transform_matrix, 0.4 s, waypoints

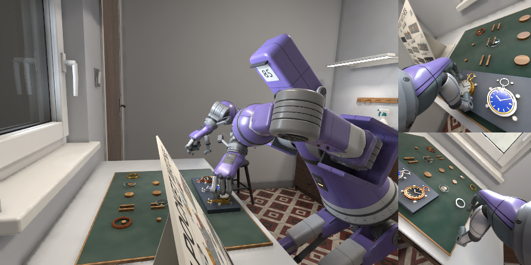R 462 -240 861, 0 0 -100, 98 18 0, 29, tips 16 17 107, 16 77 108, 6 43 74, -10 40 66. L 458 85 814, 0 0 -100, -70 -71 0, 22, tips 17 -21 107, 18 -70 108, 6 -45 63, -10 -42 56. Base. Camera 675 716 1114, -21 -96 -15, -98 21 3
right matrix: -0.177 0.984 0.002 0.462 0.984 0.177 0.001 -0.240 0.000 0.002 -1.000 0.861; gripper: 0.029; thumb: 0.016 0.017 0.107; index: 0.016 0.077 0.108; middle: 0.006 0.043 0.074; ring: -0.010 0.040 0.066
left matrix: 0.713 -0.702 0.001 0.458 -0.702 -0.713 -0.001 0.085 0.001 0.000 -1.000 0.814; gripper: 0.022; thumb: 0.017 -0.021 0.107; index: 0.018 -0.070 0.108; middle: 0.006 -0.045 0.063; ring: -0.010 -0.042 0.056
base: 0.000 0.000 0.000

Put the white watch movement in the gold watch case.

right matrix: -0.177 0.984 0.002 0.462 0.984 0.177 0.001 -0.240 0.001 0.002 -1.000 0.861; middle: 0.006 0.044 0.074
left matrix: 0.713 -0.701 0.001 0.458 -0.701 -0.713 0.000 0.085 0.001 0.000 -1.000 0.812; gripper: 0.023; thumb: 0.017 -0.019 0.107; index: 0.018 -0.071 0.108; ring: -0.010 -0.043 0.057
